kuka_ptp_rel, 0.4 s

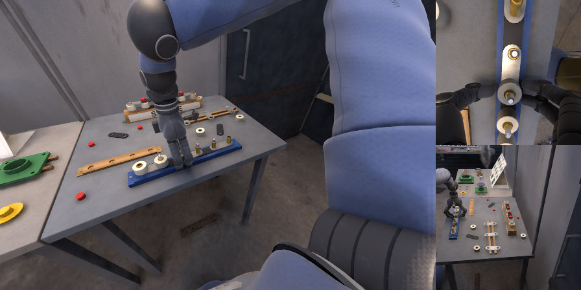R joints 134 30 -109 134 -67 31 12, 510 -78 28, -2 -2 -100, -100 -1 2, 44, tips 0 -34 158, 15 33 160, -15 32 160. Torso joints 408. Base. Camera 131 -41 384, 69 -33 -64, -43 -90 0

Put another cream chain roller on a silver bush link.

PTP_REL {A1 2.63, A2 0.83, A3 1.54, A4 -1.68, A5 -1.96, A6 4.28, A7 -2.06}
GRIP(45.0)
